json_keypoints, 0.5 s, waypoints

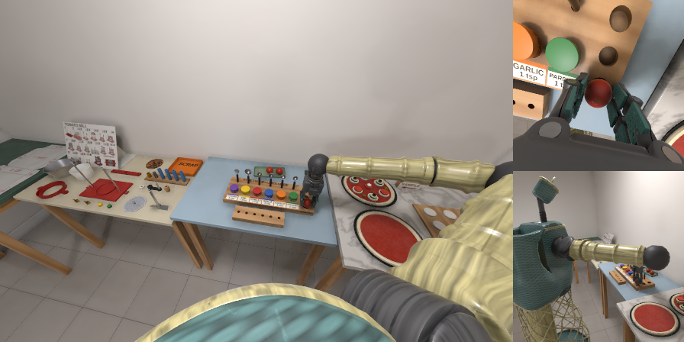R 513 -483 75, 0 0 -100, -57 -82 0, 44. Base. Head -24 41. Camera 127 -35 740, 69 -31 -66, -41 -91 0
{"arm": {"points": [513.0, -482.7, 194.9, 531.4, -456.7, 74.9, 495.1, -509.3, 75.0]}, "base": [0.0, 0.0, 0.000], "head": [-0.420, 0.720]}

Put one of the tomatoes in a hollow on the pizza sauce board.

{"arm": {"points": [513.6, -484.2, 180.5, 531.7, -458.6, 60.5, 496.0, -510.4, 60.6]}, "base": [0.1, 0.0, 0.000], "head": [-0.419, 0.720]}
